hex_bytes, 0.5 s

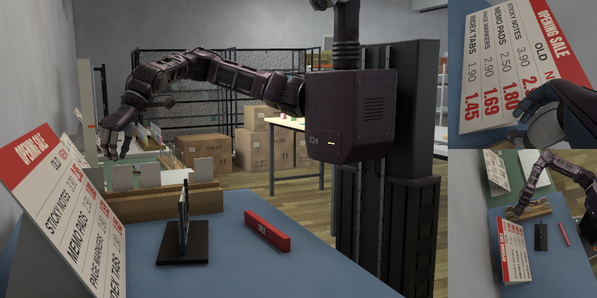R -250 174 941, -17 98 5, -49 -4 -87, 15, tips 13 26 104, 20 53 105, 5 53 105, -9 34 56, -18 33 50. Base. Camera 355, 0 17 98, 100 3 0

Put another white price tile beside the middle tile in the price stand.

4DE6EC84173072239DCF4800800800800800800800800800800800800800800800800800800
